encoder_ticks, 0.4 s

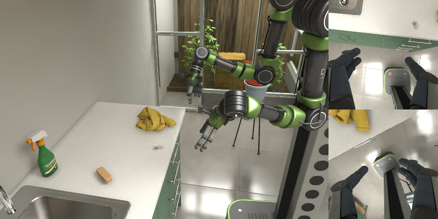R joints 3 -2 114 37 -94 121, 469 -178 315, 0 0 -100, -42 -91 0, 69, tips 0 -44 146, 12 43 147, -12 43 147. L joints 25 -15 131 49 -106 67, 429 261 364, 50 0 -87, -8 -100 -4, 101, tips 0 59 146, 12 -58 147, -12 -58 147. Torso joints 845. Base. Camera 443 1126 994, 13 -86 -50, -99 -12 -5
2087,2030,3345,2467,975,3419,69,0,-44,146,12,43,147,-12,43,147,2329,1880,3533,2601,847,2816,101,0,59,146,12,-58,147,-12,-58,147,845,0,0,2048

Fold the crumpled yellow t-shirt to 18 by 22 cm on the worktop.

2087,2034,3339,2467,975,3419,70,0,-44,146,12,43,147,-12,43,147,2326,1884,3528,2600,848,2818,101,0,60,146,12,-58,146,-12,-58,146,845,8,0,2045
